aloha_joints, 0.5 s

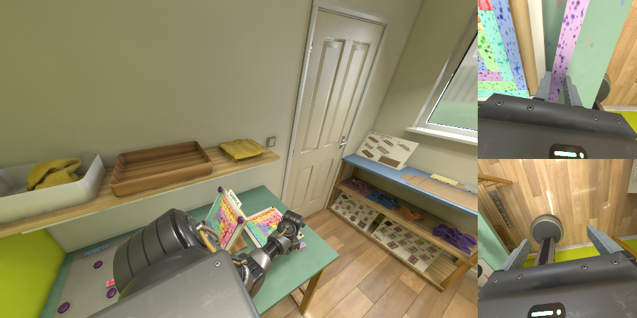R joints 120 41 -106 120 -82 21 167, 459 -279 454, 0 0 -100, 0 -100 0, 110. L joints 23 6 12 71 10 -96 -36, 544 396 68, 0 0 -100, -21 -98 0, 25. Torso joints 924. Base. Head 61 28. Camera 95 79 848, 43 77 -47, 87 -49 0
[0.407, 0.112, 0.215, 1.247, 0.183, -1.672, -0.635, 0.22, 2.089, 0.719, -1.857, 2.087, -1.437, 0.365, 2.907, 1.00, 0.924, 0.000, 0.000, 0.000, 1.063, 0.488]

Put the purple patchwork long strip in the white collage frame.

[0.592, 0.177, 0.285, 0.893, 0.211, -1.500, -0.554, 0.16, 2.089, 0.720, -1.857, 2.086, -1.437, 0.365, 2.906, 1.00, 0.924, 0.000, 0.000, 0.000, 1.061, 0.490]
